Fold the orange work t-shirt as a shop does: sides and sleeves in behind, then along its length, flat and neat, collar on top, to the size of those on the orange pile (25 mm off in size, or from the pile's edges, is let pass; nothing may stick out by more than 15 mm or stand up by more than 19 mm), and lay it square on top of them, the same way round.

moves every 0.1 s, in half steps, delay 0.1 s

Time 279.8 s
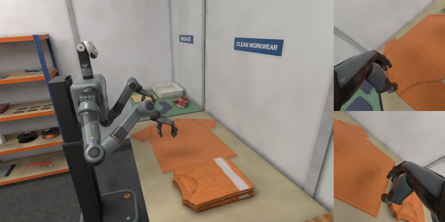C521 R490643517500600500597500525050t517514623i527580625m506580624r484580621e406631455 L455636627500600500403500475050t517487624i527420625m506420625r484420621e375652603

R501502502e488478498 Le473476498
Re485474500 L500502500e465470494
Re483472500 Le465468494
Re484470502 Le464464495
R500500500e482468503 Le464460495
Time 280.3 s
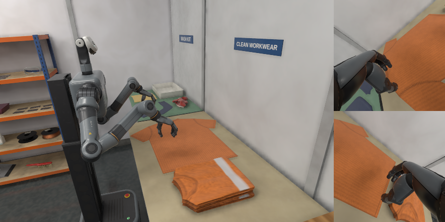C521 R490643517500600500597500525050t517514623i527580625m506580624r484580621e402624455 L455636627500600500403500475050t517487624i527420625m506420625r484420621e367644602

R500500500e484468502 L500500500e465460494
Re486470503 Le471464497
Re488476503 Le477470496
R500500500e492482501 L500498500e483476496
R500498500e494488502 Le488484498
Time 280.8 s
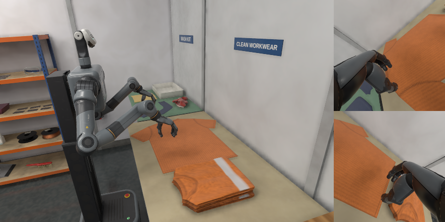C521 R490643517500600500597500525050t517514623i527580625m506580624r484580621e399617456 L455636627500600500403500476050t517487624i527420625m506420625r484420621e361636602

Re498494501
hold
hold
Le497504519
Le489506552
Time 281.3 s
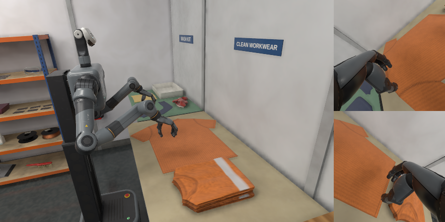C521 R490643517500600500597500525050t517514623i527580625m506580624r484580621e399616456 L455636627500600500403500475050t517487624i527420625m506420625r484420621e359634603

Le484506578
Le483502587
Le485496586
L500500500e487490585
Le489486586
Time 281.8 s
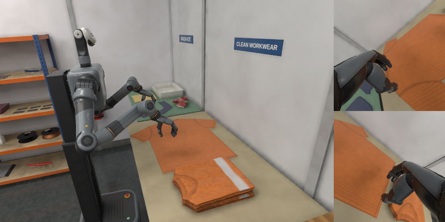C521 R490643517500600500597500525050t517514623i527580625m506580624r484580621e399615456 L455636628500600500403500475050t517487624i527420625m506420625r484420621e356635621

Le491480585
L498500501e494474582
Le496470581
Le499468572
L500500500
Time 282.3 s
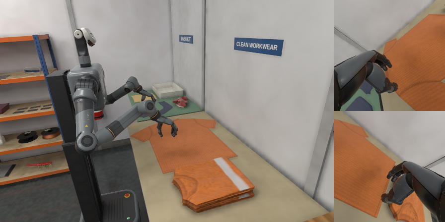C521 R490643517500600500597500525050t517514623i527580625m506580624r484580621e399615456 L455636627500600500403500475050t517487624i527420625m506420625r484420621e354627648

hold
hold
hold
hold
R500510496 L490510497e486506482
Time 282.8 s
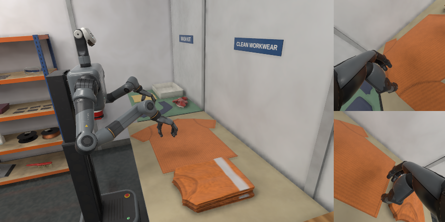C521 R490643517500600500597500525050t517514623i527580625m506580624r484580621e399615456 L455636627500600500403500475050t517487624i527420625m506420625r484420621e354626648

R500520489 L479522491e468514459
R500526483 L472528485e457514446
R498528479 L470530484e452504450
R498532479 L470536484500498500500e448492467
R499538481 L467542483e445484481
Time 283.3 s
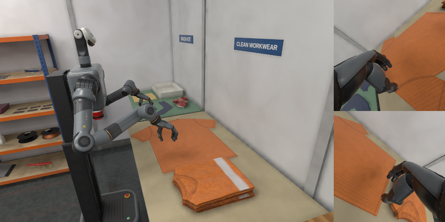C521 R490650513500600500597500525050t517514623i527580625m506580624r484580621e394615455 L448644624500600500403500475050t517487624i527420625m506420625r484420621e343628637

R501542482 L464546484e443482486
R501542480500498500500 L463548483e445478486
R499544481 L462550481
R499546481 L465552482500498500500
R500548483 L465556484
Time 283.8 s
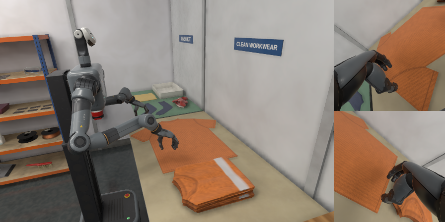C521 R490661508499600500597501526050t517514623i527580625m506580624r484580621e391615455 L439655619500600500403500475050t517487624i527420625m506420625r484420621e330623634

R500546485 L467556483
R499546487499498498500 L468556485
R499548487 L471556486
R498546490 L475554486
R500542494 L478552489500498500500
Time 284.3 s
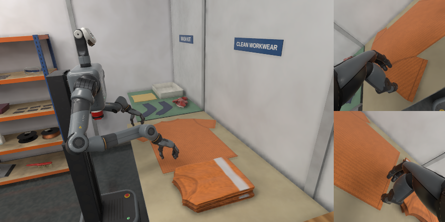C521 R490674504500600500596500527050t517514623i527580625m506580624r484580621e388616457 L430671615500600500403500474050t517487624i527420625m506420625r484420621e320617629

R500540496 L482548492
R500536496 L484544493
R499530498 L487540494
R499524498 L491534495
R499514498 L495518498
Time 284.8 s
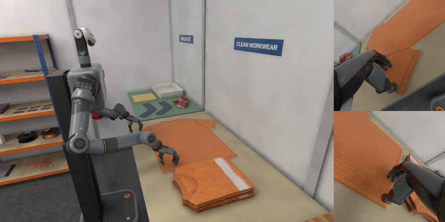C521 R490684503500600500596500527050t517514623i527580625m506580624r484580621e387619460 L426684613500600500404500473050t517487624i527420625m506420625r484420621e317616625

L498506501
hold
hold
R500502500
R500506500 L500504500
R500512500 L501512502
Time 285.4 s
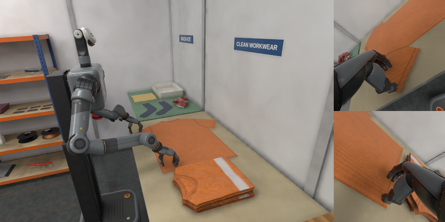C521 R490685503500600500596500527050t517514623i527580625m506580624r484580621e387619460 L425685613500600500404500473050t517487624i527420625m506420625r484420621e317616625

R499516498500498500500 L501516502
R499518498 L501516502
R501518497 L501516502498498501500
R501516497 L499514503
R500510500 L500510500
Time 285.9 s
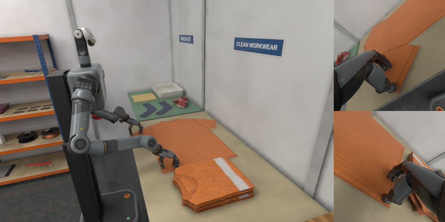C521 R489690502500600500596500527050t517514623i527580625m506580624r484580621e387620461 L425689614499600500404499472050t517487624i527420625m506420625r484420621e318617624

R500506500 L500508500
R500506500 L498508501
R500508500 L498508501500500500500
R500508500
hold
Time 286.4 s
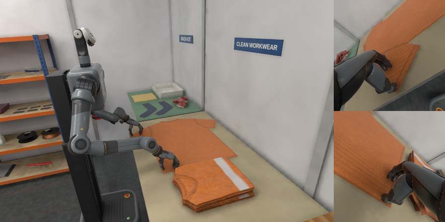C521 R489691502501600500596499527050t517514623i527580624m506580624r484580621e387620461 L426690614501600500404500472050t517487624i527421625m506420624r484420621e318617624

L500506500i500499500
Rt500500501
Lt499499500
Rm500501501
Ri500500501
R499506498 Lm500499501
Rt501499500
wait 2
Rm500501500 Lm500499501
Lt501500500i500499501
Ri500501499
Rt500499499
hold
Li500498500
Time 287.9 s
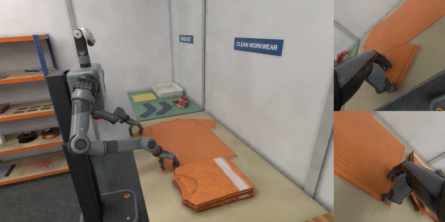C521 R489691502501600500596499528050t517513623i527580624m506580624r484580621e387620461 L426690614501600500404501472049t517487624i527420625m506421625r484420621e318617624

R500506500t500499500 Lm500498501
Rt500501500i500499500m500499500r500498500 Lt500498500i500502499m500501500r500502500
R502506499t500505500i500495500m500495500r500495500 Lt500495500i500505499m500505500r500505500
R504506500 L503506501
R504508500i500495500m500495500r500495500 L503506501t500495500i500505500m500505500r500505500
R503508501t500504500i500496500m500495500r500495500 L503506501t500496500i500504500m500505500r500505500
R503508501i500496500m500495500r500495500 L503506501t500496500i500504500m500505500r500505500
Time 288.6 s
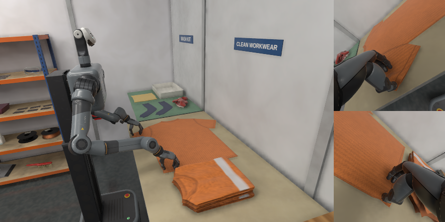C521 R490691502501600500596499527042t517516623i526575624m506575624r485574621e388621462 L426690614501600500404500472040t517482624i526426624m506425624r485425621e318617624

R504508500i500496500m500496500r500495500 L504506500t500496500i500504500m500505500r500505500
R504508500t500504500i500496500m500496500r500495500 L505508502t500496500i500504500m500505500r500505500
R504508500t500499500i500496500m500496500r500495500 Lt500495500i500504500m500505500r500505500
Ri500496500m500496500r500495500 L503506501i500504500m500504500r500505500
R503508501i500496500m500496500r500494500 L505506502t500495500i500504500m500504500r500505500
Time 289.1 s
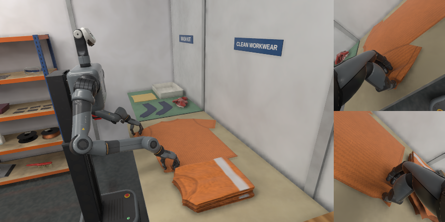C521 R492691503501600500596499527035t516517623i526569624m506568624r486566621e389621462 L428690614500600500404500472028t516477624i525432624m506433624r486434621e320618624

R504508500m500496500r500494500 L505506502t500495500i500504500m500504500r500505500
R504508500i500497500m500496500r501494500 L503506501t501494500i500504500m500504500r500505500
R504508500i500497500m500496500r501494500 L503506501t501494500i500504500m500504500r500505500
R504508500i500497500m500496500r501494500 L505508502t501494500i500504500m500504500r500505500
R503508501i500497501m500496501r501494500 L505506502t500494500i500504500m500504500r500506500
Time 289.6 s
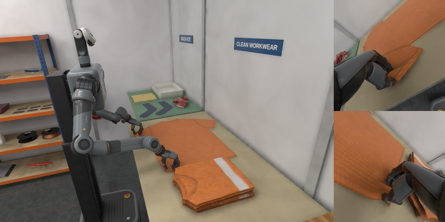C521 R493691503501600500596499527030t516516623i525563624m506562624r487556621e391621462 L429690615500600499404500472015t517470624i525438624m506439624r486442621e321619625

R503508501i500497501m500496501r501494500 L503506503t500494499i500504500m500504500r501506500
R504508500i500497500m500495500r501494499 L505506502t500494499i500504500m500504500r501506500
Ri500495500m500495500r500495499 L505506502t500495500i500504500m500504500r501506500
R502508499m500495500 Li500504500m500504500
Ri500496500m500495500 Lt500496500i500504500m500504500
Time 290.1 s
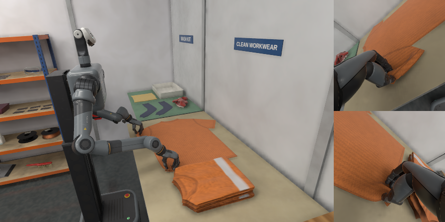C521 R494691504501600500596499527024t516515623i524556625m506554625r487548621e392621463 L430690615500600499404500472003t517464624i524444625m506445624r487451622e322620625

Ri500495500m500495500 L500508500t500494500i500505500m500505500
R497510499m500495500 Lt500493500i499505500m500505500
Ri500495500m500496500 L498508501t501498499i499506499m500505500
Ri500495499 L498508501t501491497i500505498m500503498
Rt501518498i500494497m500497498 Lt503474491i499513495m500507496
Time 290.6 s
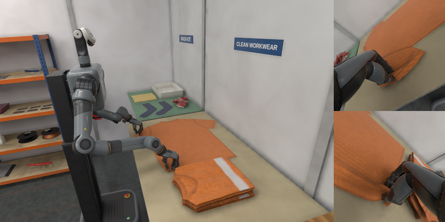C521 R495691504501600500596499527018t516515623i524550625m506548624r487547621e392622463 L431690615500600500404500472000t516464625i524448625m506448626r487452621e322620625

Rt503534493i499487494m500493497 Lt505461482i498520490m500511494
R497508499t505545484i499482490m500490494 Lt507456476i498525488m500513493
Rt505539484i499484492m500491495
Rt505536484i499484491
Rt505536484i499483490
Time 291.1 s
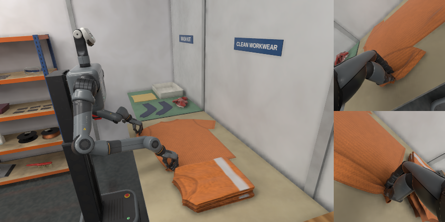C521 R494691503500600500596500527000t516530622i523543622m506543622r487547621e392621463 L430690615500600500404500472000t515461624i524448625m506448625r487452621e322620625

Rt505537483
hold
hold
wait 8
R505504502 L503496503
R505500502 L506486504
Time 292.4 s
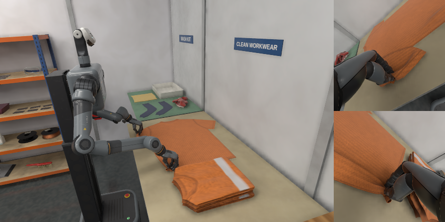C521 R494691503500600500596500527000t516530622i523543622m506544623r487547621e392621463 L430690615500600499404500472000t515461624i524448625m506448625r487452621e322620625

R507496501 L512476504
R505492502t506535484 L512470504
R503486501 L512466504
R503486501500500500500 L515466505
R504486500 L519464505
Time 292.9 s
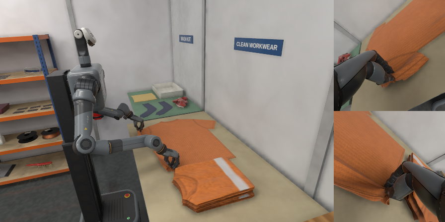C521 R495689504500600500596500527000t515534622i523544622m506546624r487547621e392621462 L433682616500600500404500472000t515461624i524448625m506448625r487452621e323620626

R507486501 L522464506
R507486501499500503500 L524464506
R507486501500500504500 L526462507501502502500
R508486503499500507500 L529460508499502503500
R510484504497500508500 L534462510500500504500
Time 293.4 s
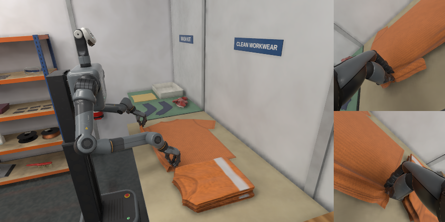C521 R497685504498600499596502527000t515534622i523544622m506546624r487547621e395620461 L440672618499600500404499473000t515461624i524448625m506448625r487452621e328623629

R512486504497500510500 L539464510498500505500
R512486504497500510500 L539464512498500505500
R512488504497500510500m500490494 L541466511500500504500e556520516
R512488504497500510500 L545468510500500504500
R514490503497500510500 L548472513500500504500
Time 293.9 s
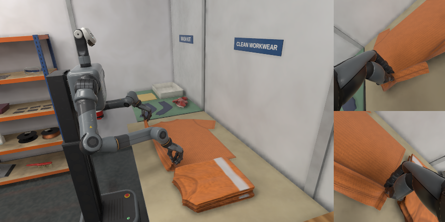C521 R500681505488599497595512527000t515534622i523544623m506546624r487547621e403619461 L452661621494600498404494473000t515461624i524448625m506448625r487452621e345630633

R515490505497500510500 L551476514
R515490505497500510500 L552480516500500504500
R517492504497500510500 L552484516498500505500
R517492506496500510500 L554488515
R517494506496500510500 L555492514500502504500
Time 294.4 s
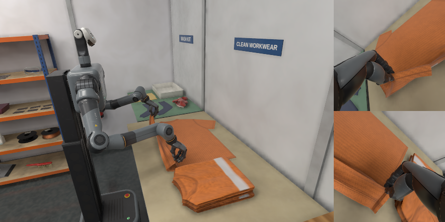C521 R503679506479598495594521527000t515535622i523544623m506546624r487547621e410618462 L465657624491600497404490473000t515461624i524448625m506448625r487452621e359633634

R517494506497500510500 L556498516500500504500
R519496505497500510500 L555502514500500504500
R520496507497500510500 L554508515500500504500
R520496507497500508500 L549510515499500503500
R515496505500500504500 L530506510
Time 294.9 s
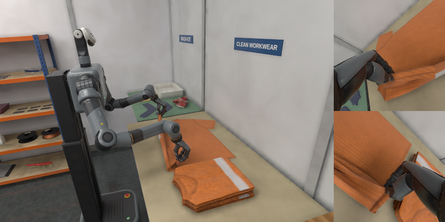C521 R507679507469595492591532525000t515534622i523544623m506546624r487547621e419617465 L479657628486599496405486473000t515461624i524448625m506448625r487452621e377632636

L509502505
R506490504
L498500501
hold
hold
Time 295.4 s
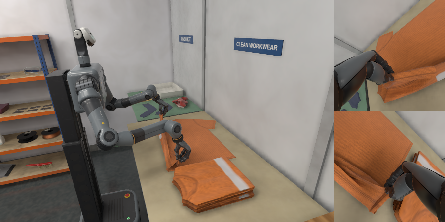C521 R507679507468594492591533525000t515534622i523544623m506546624r487547621e421617466 L482657629486599496405486473000t515461624i524448625m506448625r487452621e380632636

hold
hold
hold
hold
hold
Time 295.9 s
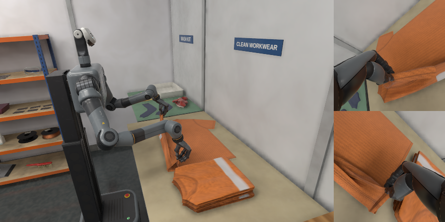C521 R507680507468594492591533525000t515534622i523544623m506546624r487547621e421617466 L482657629486599496405486473000t515461624i524448625m506448625r487452621e380632636

R503486503
R496480500500500496500
R490478497500500494500
R488476496501500493500
R485474495501500493500
R483474494501500493500
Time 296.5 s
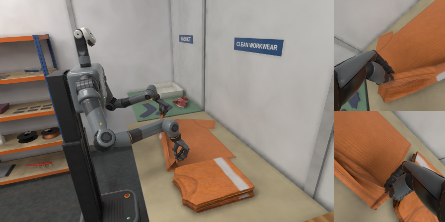C521 R505677506470595492592531526000t515534622i523544623m506546624r487547621e417617464 L482657629486599496405486473000t515461624i524448625m506448625r487452621e380632636

R483476494
R483476494500500496500
R485478495500500494500
R488482496
R496486500501500497500
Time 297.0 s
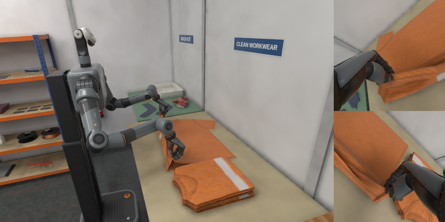C521 R499672504475596492593526526000t515535622i523544623m506546624r487547621e410616459 L482658629486599496405486473000t515461624i524448625m506448625r487452621e380632636

hold
hold
hold
R503490501
hold
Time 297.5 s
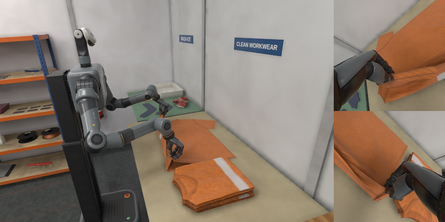C521 R498672504475597493593526526000t515535622i523544623m506546624r487547621e408616459 L482658629486599496405486473000t515461624i524448625m506448625r487452621e380632636

hold
R505488502
R507484501
R507482501
R505482502
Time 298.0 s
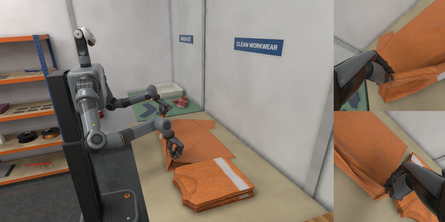C521 R498671504475597493593526526000t515535622i523544623m506546624r487547621e409616459 L482658629486599496405486473000t515461624i524448625m506448625r487452621e380632636

R506482504
R508480503
R508480503
R508480503
hold
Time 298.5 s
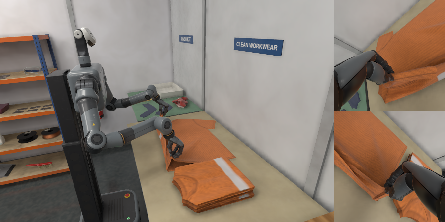C521 R498670504475596493593526526000t515535622i523544623m506546624r487547621e409615458 L482658629486599496405486473000t515461624i524448625m506448625r487452621e380632636

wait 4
R510480503
R510478503
R510476504
R510474504
R512474504
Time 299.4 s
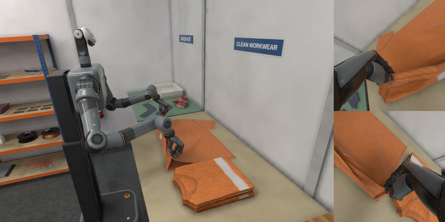C521 R498669504474596493593527526000t515535622i523544623m506546624r487547621e409615458 L482658629486599496405486473000t515461624i524448625m506448625r487452621e380632636

R513474506
R513472506
R513470506
R513470506
R513470506
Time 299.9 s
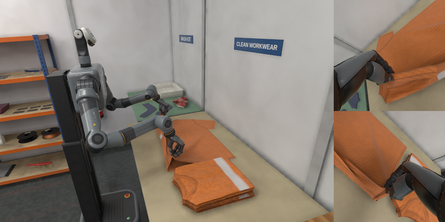C521 R501665504476597493593525526000t514540620i523543622m506547624r487547621e411614458 L482657629486599496405486473000t515461624i524448625m506448625r487452621e380632636

R501492504
hold
hold
Ri499487491m500493494r500504500
hold
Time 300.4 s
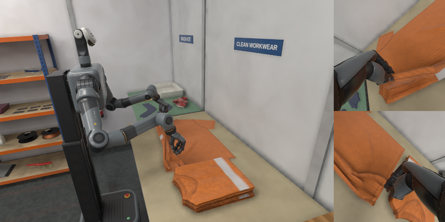C521 R501665505476597493593525526000t513540620i523543622m506547624r487548621e412614458 L482658629486599496405486473000t515461624i524448625m506448625r487452621e380632636

hold
Rt507520491i499488494m500493496
Rt505512494i499493496m500495497 L500500500
Rt504505498i500497499m500498499
Rt502497500i500501500m500501500
Rt502491502i500505502m500502501
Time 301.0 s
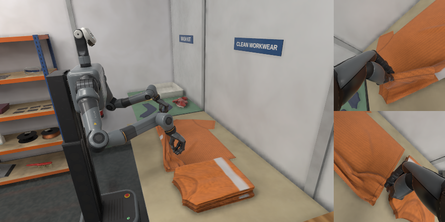C521 R501665505476597493593525526000t514540620i523547623m506549624r487551621e412614458 L482658629486599496405486473000t515461624i524448625m506448625r487452621e380632636

Rt501492502m500502501
hold
Rt500496501i500503501m500501500
R497500499t501499501i501512501m500511500r499509500
R490502497501500497500t501494501i502518501m500516500r499511500
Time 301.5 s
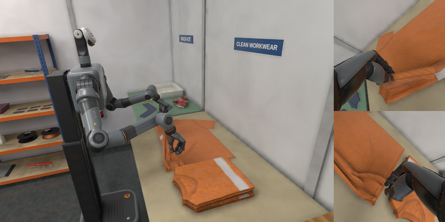C521 R501665505476597493593525526003t515532622i524551625m506551625r487551621e412614458 L482658629486599496405486473000t515461624i524448625m506448625r487452621e380632636

R481506497502500495500t501490501i502518500m500519500r499514500
R474510495501500493500t500487501i501515500m500515500r499515501
R472512494501500493500i501509499m500510500
R470516495503500492500t501495500i500504499m500504500r499509500
R470520495503500490500
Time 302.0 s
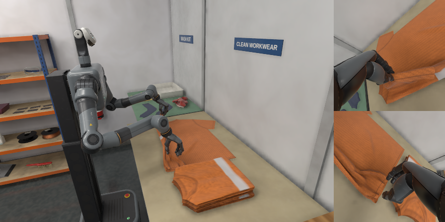C521 R496667504480598494594521526039t516519624i526575625m506575625r485571621e404615456 L482658629486599496405486473000t515461624i524448625m506448625r487452621e380632636

R472524494503500490500
R474528495503500490500
R479534496503500490500
R481536497503500490500
R486536497503500490500
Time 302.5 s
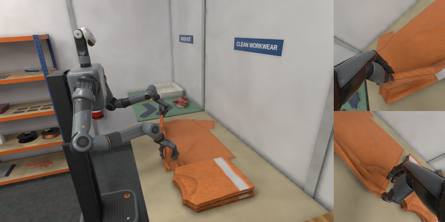C521 R489674503490599497596511527042t517517623i526576624m506576625r485576621e392616456 L482658629486599496405486473000t515461624i524448625m506448625r487452621e380632636

R490536497503500492500
R494534500503500492500
R496530500503500492500
R497524499501500493500
R497520499500500496500
